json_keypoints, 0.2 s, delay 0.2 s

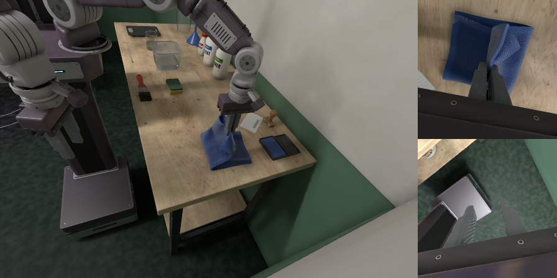R 381 125 153, 0 0 -100, 93 -36 0, 40. L 393 584 109, 2 3 -100, -12 -99 -3, 6. Camera 781 271 574, -58 36 -73, 37 92 15
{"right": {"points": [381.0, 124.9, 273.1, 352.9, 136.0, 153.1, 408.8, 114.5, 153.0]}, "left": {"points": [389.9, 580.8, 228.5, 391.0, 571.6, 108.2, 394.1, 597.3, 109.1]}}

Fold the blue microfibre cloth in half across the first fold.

{"right": {"points": [381.1, 125.8, 272.9, 353.0, 136.7, 152.9, 408.9, 115.3, 152.9]}, "left": {"points": [388.0, 619.1, 174.9, 396.7, 620.2, 54.6, 399.4, 644.1, 57.5]}}
